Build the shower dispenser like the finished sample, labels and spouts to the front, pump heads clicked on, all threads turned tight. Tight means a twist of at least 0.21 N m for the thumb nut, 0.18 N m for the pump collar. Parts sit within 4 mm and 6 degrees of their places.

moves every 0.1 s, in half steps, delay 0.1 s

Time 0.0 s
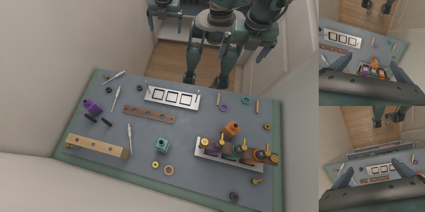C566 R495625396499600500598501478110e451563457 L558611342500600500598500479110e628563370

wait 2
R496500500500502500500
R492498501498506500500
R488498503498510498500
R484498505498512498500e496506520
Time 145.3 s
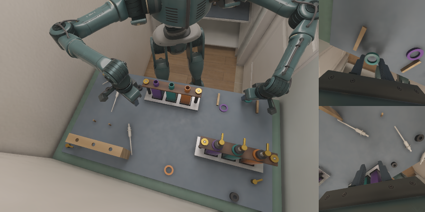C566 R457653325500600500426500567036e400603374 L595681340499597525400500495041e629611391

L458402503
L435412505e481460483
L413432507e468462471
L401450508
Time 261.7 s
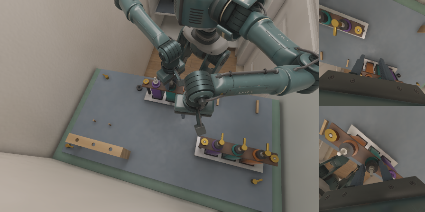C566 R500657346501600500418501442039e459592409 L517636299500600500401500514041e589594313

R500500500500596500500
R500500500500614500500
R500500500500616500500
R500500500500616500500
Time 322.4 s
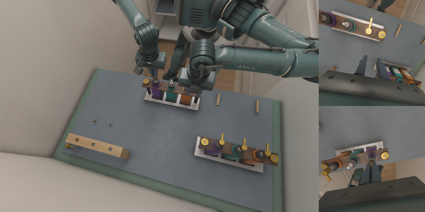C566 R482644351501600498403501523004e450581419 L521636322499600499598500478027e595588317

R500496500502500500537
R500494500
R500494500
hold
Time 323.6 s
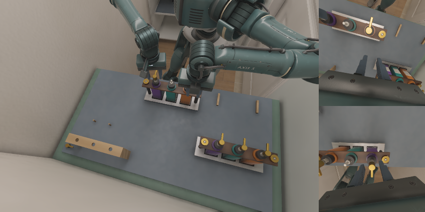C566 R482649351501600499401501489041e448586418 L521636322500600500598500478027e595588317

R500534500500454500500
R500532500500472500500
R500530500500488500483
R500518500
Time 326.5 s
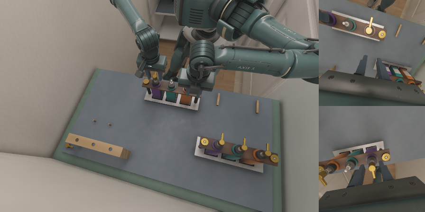C566 R482648351501600499403501522041e449583418 L521636322500600500598500478027e595588317

hold
R500500500500500500469
hold
hold
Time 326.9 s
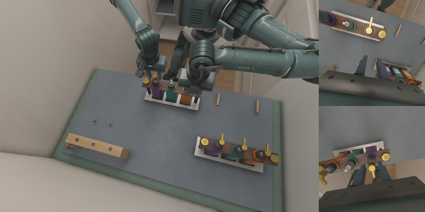C566 R482648351501600499403501522026e449583418 L521636322500600500598500478027e595588317

hold
hold
hold
hold
R500496500
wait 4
R500500498500500500510
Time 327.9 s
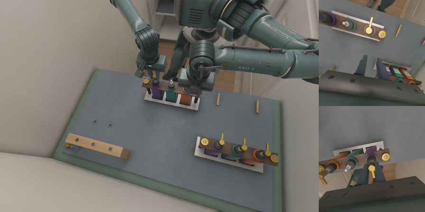C566 R482648351501600499403501522018e449583418 L521636322500600500598500478027e595588317

R500502498500500500509
R500502500
hold
hold
hold
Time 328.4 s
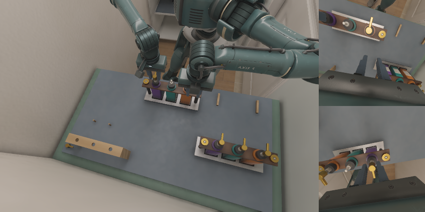C566 R482648351501600499403501522027e449583418 L521636322500600500598500478027e595588317

hold
R500480500 L474500500
R498460504 L444500502
R481450519 L424500502e424462494
R461450537 L414500501e416462498
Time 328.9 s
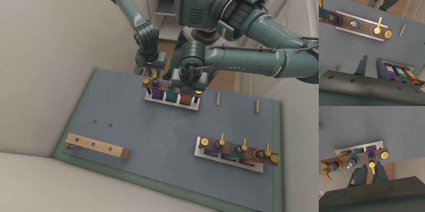C566 R480641352500600499403501522027e448580421 L510636322500600500598500478027e585583315

R442468556 L424500502
R426490571 L442500502
R422500576 L470500502
R422500576
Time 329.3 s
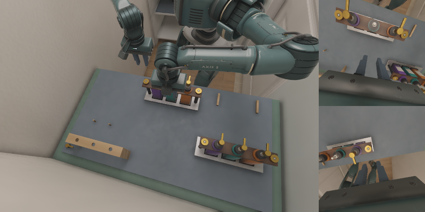C566 R465637367501600499403501522027e436577437 L497636322500600500598500478027e572579315

R422500576
R422500574e463502585 L500500500500500500500
R424500570e471502584
R431500567
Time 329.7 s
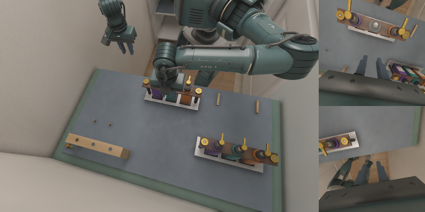C566 R447637383500600499403501522027e427578456 L497636322500600500598500478027e572579315

R448500552
R467500534
R483500515 L502500498
hold
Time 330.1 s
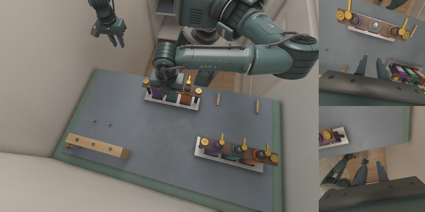C566 R439637391500600499403501522027e425580466 L498636322500600500598500478027e572579315

hold
hold
B500499502
B500498507
B500496515
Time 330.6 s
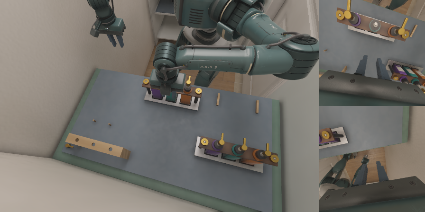C566 R439637391500600499402500522027e424580465 L498636322500600500598500479027e573579316

B500494524
B500492531
B500491538
B501489545
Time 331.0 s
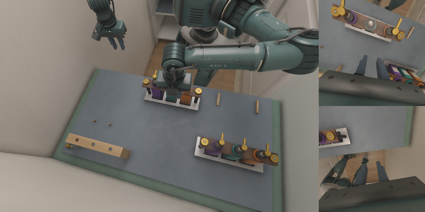C566 R441637385500600499401500514027e420580456 L506636321500600500599500487027e582579322

B501487552
B501485558
B500484563
B501483568
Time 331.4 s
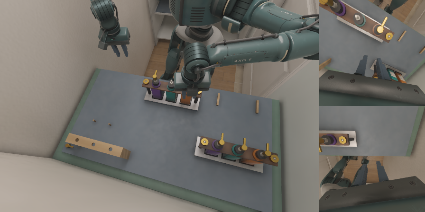C566 R447637373500600499400500497027e415580439 L521636321500600500600500503027e597579335

B501482572
B501481575
B501481578
B501481580
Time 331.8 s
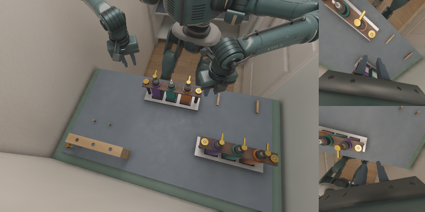C566 R459637359500600499403500475027e412580415 L543636325500600500597500526027e614579356

B501480581
B502480580
B502480580
B501480580
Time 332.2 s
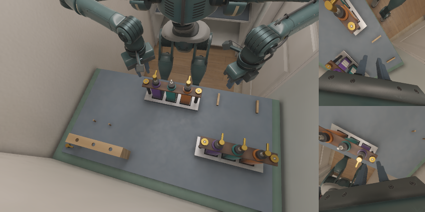C566 R475637347501600500412500452027e416580389 L565636335500600500587500549027e626579383

B501481577
B501481574
B501482569
B501484565
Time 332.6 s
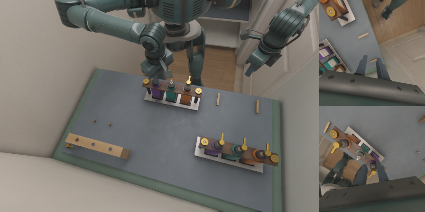C566 R492637339501600500426500433027e424580368 L582636349500600500573500568027e630579409

B501485561
B500487554
B500488548
B500489542
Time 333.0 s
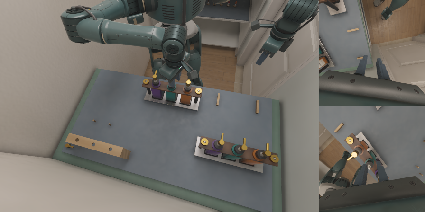C566 R507637337501600500439500420027e434580353 L594636362500600500560500580027e630579429

B500491535
B500494527
B501496519
B500497511
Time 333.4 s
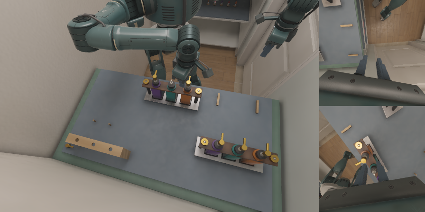C566 R515637336501600500448500415027e440580346 L599636370500600500552500586027e629579439

hold
hold
hold
hold
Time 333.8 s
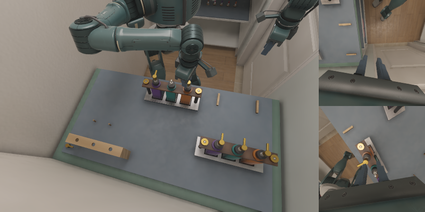C566 R515637336501600500449500414027e440580346 L599636371500600500551500586027e628579440

hold
hold
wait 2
R479502490500500500506
R453506480500502500500
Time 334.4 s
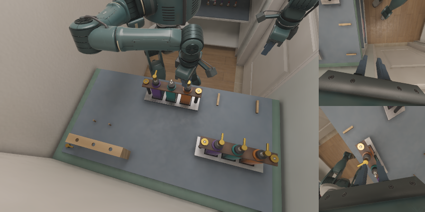C566 R515637336501600500449500414027e439581346 L599636371500600500551500586027e628579440

R426510470
R405512463500502500500
R395514458500504500500
R395514458e419524530
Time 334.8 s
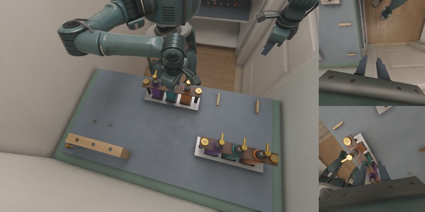C566 R497639329501600500447500415033e422586349 L599636371500600500551500586027e628579440

R395514458500502502500e425522534
R395512456500504502500e433526535
R393514456e437528537
R391514456500502500500
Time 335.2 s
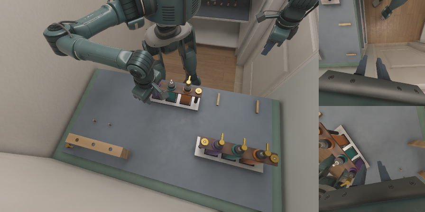C566 R473642319500600500445500417033e406592357 L599636371500600500551500586027e628579440

R393514456500504500500
R395514458
R395514458500502502500
R395514456500504502500
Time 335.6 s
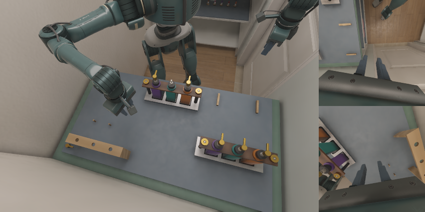C566 R449645309501600500443500418033e397598364 L599636371500600500551500586027e628579440

R395514456
R393514458498502500500
R393512458498504500500e491502509
R393512456
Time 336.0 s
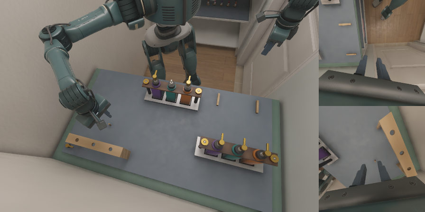C566 R425649300500600500441500419033e394600368 L599636371500600500551500586027e628579440

R395512456500502502500
R395516458500502502500
R393516462498502502500
R392514470496502502500
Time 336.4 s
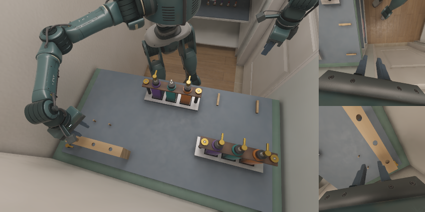C566 R401652291500600501440501420033e396601365 L599636371500600500551500586027e628579440

R387514479492502501500
R391520486490500501500
R402542490486500503500
R420566492482500503500
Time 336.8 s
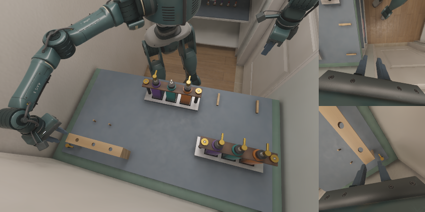C566 R377656287500600495439496421033e398603362 L599636371500600500551500586027e628579440

R448588492480498502500
R475596492480498502500
R492578493486500503500
R498552496492500501500
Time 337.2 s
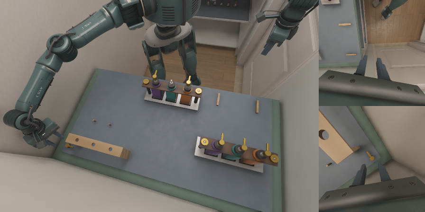C566 R366675286498598482440484422033e394610366 L599636371500600500551500586027e628579440

R500526498
R500508500498500500500
R502500500
hold
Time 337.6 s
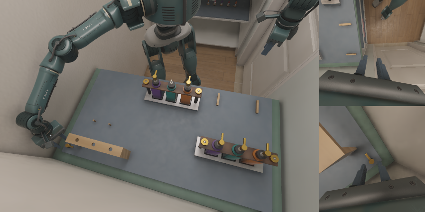C566 R366680286497598479440481422033e394611366 L599636371500600500551500586027e628579440

hold
hold
R500514498498500502500
R500530498496498504500
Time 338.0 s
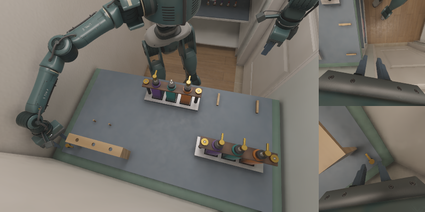C566 R366681286497598478440480422033e394612366 L599636371500600500551500586027e628579440

R500540498496498504500
R498540496
R498532494498498502500
R498522494
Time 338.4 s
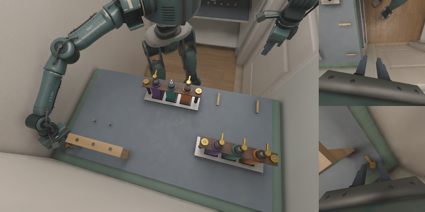C566 R366690285495597476442477422033e395615365 L599636371500600500551500586027e628579440

R500510498
hold
R500500500
R500500500500500500477
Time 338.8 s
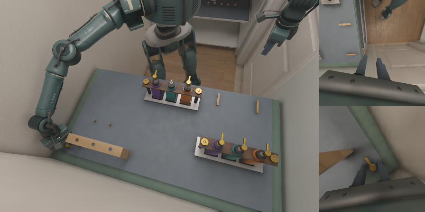C566 R366691285495597475442477422033e396615365 L599636371500600500551500586027e628579440

hold
hold
hold
hold
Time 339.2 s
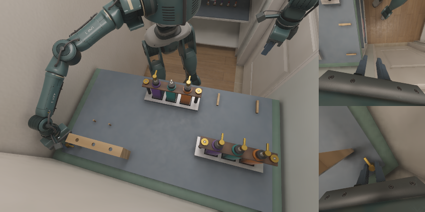C566 R366691285495597476442477422018e396615365 L599636371500600500551500586027e628579440

hold
R500476500502500498500e500484498
R502448502504502498500
R504426504508502499500
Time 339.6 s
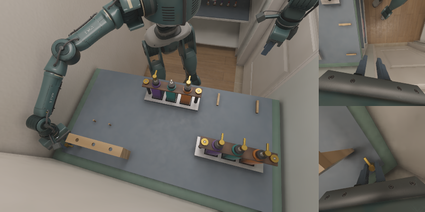C566 R367685285495597477441479422018e395612365 L599636371500600500551500586027e628579440

R504416506512500499500
R506412506514500497500
R510412507514502497500
R521416508514500499500
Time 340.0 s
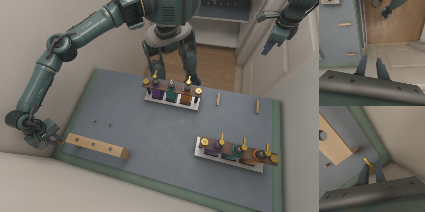C566 R368666286497599487440488421018e397606363 L599636371500600500551500586027e628579440

R535424509514498499500
R558446506510496499500
R578468508508494499500
R586482509506492498500
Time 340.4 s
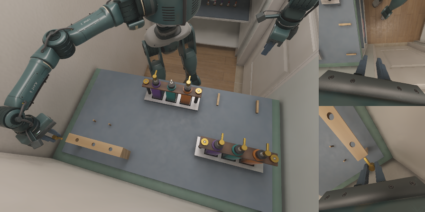C566 R380654288498600494443494418018e396602364 L599636371500600500551500586027e628579440

R590488507504492498500
R592492507504492498500
R590492505504492498500e504490498
R590490507504490498500e509486491
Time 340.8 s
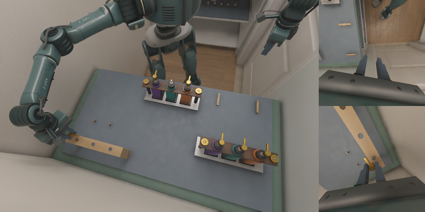C566 R400652289499600497448497415018e396600365 L599636371500600500551500586027e628579440

R591490511504488498500
R591488519504484498500
R594486529502476498500
R599482548500464496500
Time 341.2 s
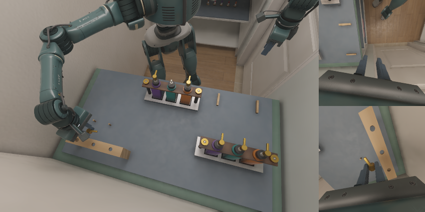C566 R421649293500600499460499408018e397599364 L599636371500600500551500586027e628579440

R600478562500454496500
R599478566500450496500
R599480568500450494500e500490502
R599478568500450494500e506484496
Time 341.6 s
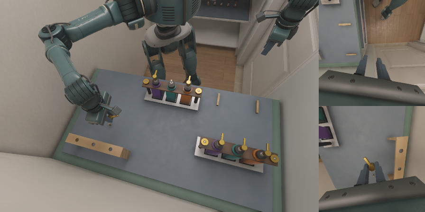C566 R443644307503600499495499400018e395598366 L599636371500600500551500586027e628579440

R599478568502450496500e515482487
R601478568502450496500e524480480
R603478568502450494500
R601478568502450494500
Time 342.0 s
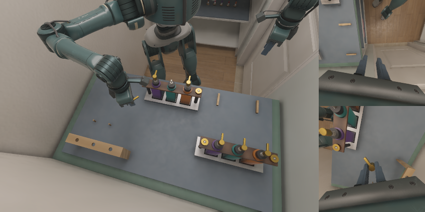C566 R465639322506600501533500405018e400594362 L599636371500600500551500586027e628580440

R601478568502450496500
R599478568502450496500e555466466
R599480568504450496500e561462467
R597484566504452496500
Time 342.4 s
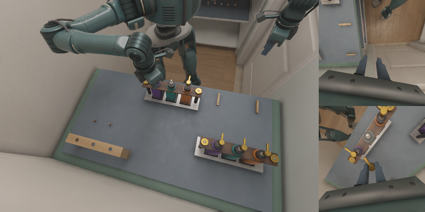C566 R488634338507600506566500425018e412587355 L599636371500600500551500586027e628579440

R590494561504454496500
R555516538502468496500
R519534513500484498500
R502528500500494498500
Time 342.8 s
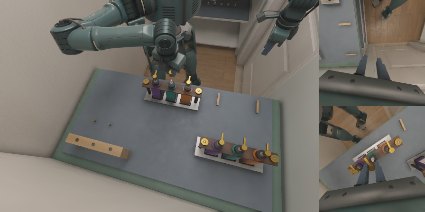C566 R501637347506599509583500444018e422585349 L599636371500600500551500586027e628579440

hold
hold
hold
hold
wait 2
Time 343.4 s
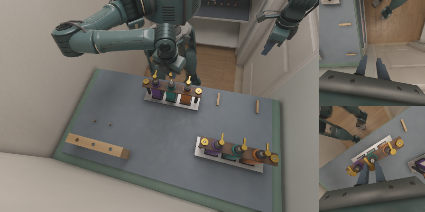C566 R500638346507599509583499444018e422586349 L599636371500600500551500586027e628579440

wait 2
R498516498
R498532498502502502500
R500532498
R502524500
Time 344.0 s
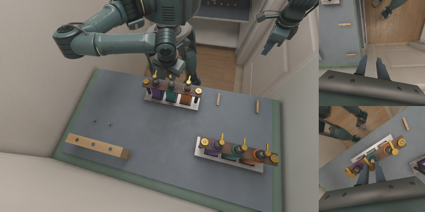C566 R500643346506599510582500443018e422588348 L599636371500600500551500586027e628579440

R500520500
R500516500
R500512500
hold
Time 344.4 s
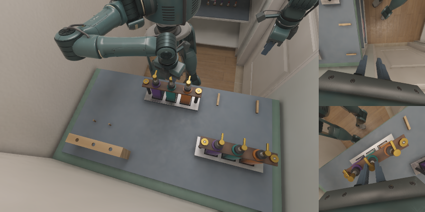C566 R500646346506599509582500443018e422589348 L599636371500600500551500586027e628579440

hold
R498506500500500500510
R498500500
R500486498e500488504
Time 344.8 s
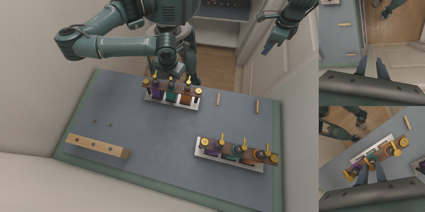C566 R500646346506599509582500443028e422589348 L599636371500600500551500586027e628579440

R500472500
R500470500496500504500
R500478498492500505500
R498490496487500507500
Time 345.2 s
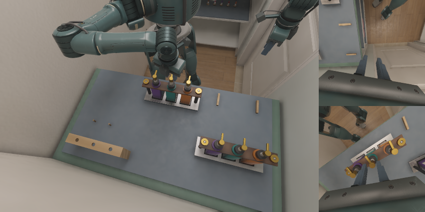C566 R500640346504600506582500443028e423586349 L599636371500600500551500586027e628579440

R498500498487500507500
hold
R500502500498500502500
hold
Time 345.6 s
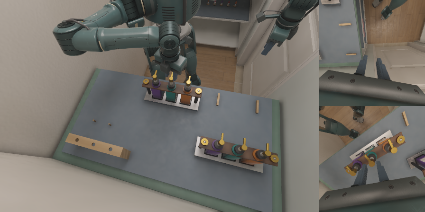C566 R500640346501600500582499443028e425584349 L599636371500600500551500586027e628579440

R500500500500500500479
hold
hold
hold
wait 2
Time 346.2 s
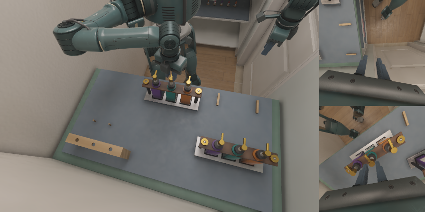C566 R500640346501600500582499443013e425584349 L599636371500600500551500586027e628579440

hold
hold
R500506500
R500514500
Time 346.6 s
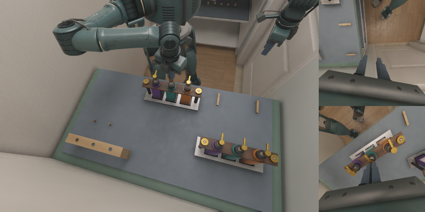C566 R500641346501600500582499443003e425584349 L599636371500600500551500586027e628579440

R500520500
R500522500
R498528500
R498534500
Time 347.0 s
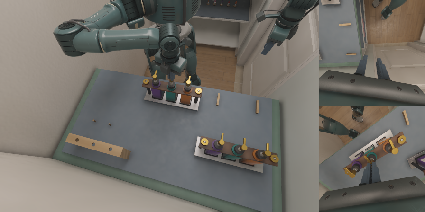C566 R500643346501600499582498443003e425585348 L599636371500600500551500586027e628579440

R498534500
hold
R498526500
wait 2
R498510500
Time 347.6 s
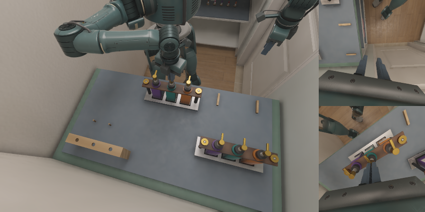C566 R500644346502600499582498443003e424586348 L599636371500600500551500586027e628580440

R498498500502500502538
R500494500
hold
hold
